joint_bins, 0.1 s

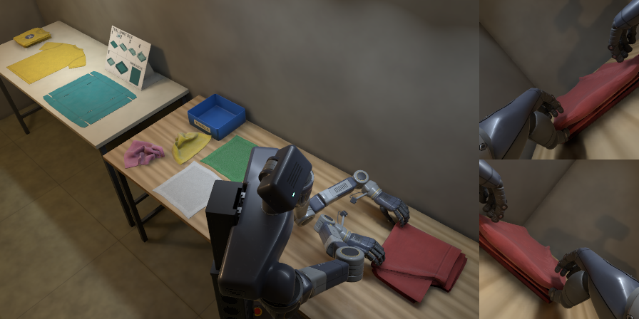R joints -49 70 -111 50 27 -109 127, 413 189 865, 58 -21 -79, 75 -24 61, 31, tips 15 24 125, 21 70 125, 4 70 125, -13 71 122, -27 72 109. L joints 72 26 -34 72 88 -77 -84, 506 374 864, 51 -35 -79, -62 48 -61, 32, tips 15 -23 124, 21 -70 126, 4 -70 125, -12 -71 122, -28 -72 109. Torso joints 576. Base. Camera 147 -784 2305, -18 70 -69, 98 19 -6

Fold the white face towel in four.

126 129 131 129 129 126 128 83 128 128 128 128 128 128 128 128 128 128 128 128 128 128 128 132 128 128 132 125 123 133 83 128 128 128 128 128 128 128 128 128 128 128 128 128 128 128 128 128 128 128
